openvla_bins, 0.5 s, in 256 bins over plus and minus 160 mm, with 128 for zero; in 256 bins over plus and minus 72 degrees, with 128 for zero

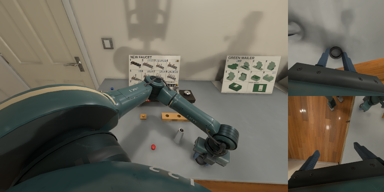R 494 137 54, 0 76 65, -31 -62 72, 110. L 264 291 458, 0 76 65, 85 35 -41, 41. Base. Head 47 40. Camera 533, 0 -76 -64

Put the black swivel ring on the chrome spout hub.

128 128 128 128 128 128 255 114 51 113 128 112 114 78 128 128 128 128 128
